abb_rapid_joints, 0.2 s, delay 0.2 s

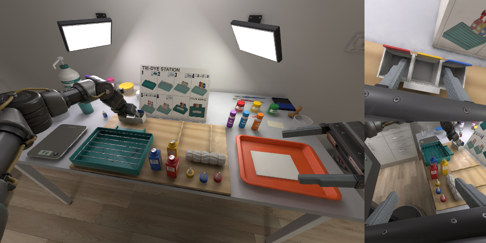R joints 44 74 -10 141 -51 33 -85, 355 -219 301, 13 90 -42, 99 -13 3, 110. L joints 89 37 -99 63 -52 -9 -68, 753 371 49, 52 -3 -86, -5 -100 0, 70. Torso joints 604. Camera 134 9 559, 76 8 -65, 11 -99 0
T_ROB_R: MoveAbsJ [44.3,74.2,-9.8,140.9,-50.7,33.1,-85.4], vmax, fine, tool0;
T_ROB_R: g_MoveTo 110.0;
T_ROB_L: MoveAbsJ [88.9,37.1,-98.6,63.5,-52.5,-8.9,-67.8], vmax, fine, tool0;
T_ROB_L: g_MoveTo 69.6;
Set_torso [604.2];

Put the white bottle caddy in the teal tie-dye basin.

T_ROB_R: MoveAbsJ [44.2,74.2,-9.8,140.9,-50.7,33.1,-85.4], vmax, fine, tool0;
T_ROB_L: MoveAbsJ [89.2,37.1,-98.6,63.6,-52.8,-8.9,-67.7], vmax, fine, tool0;
T_ROB_L: g_MoveTo 40.1;
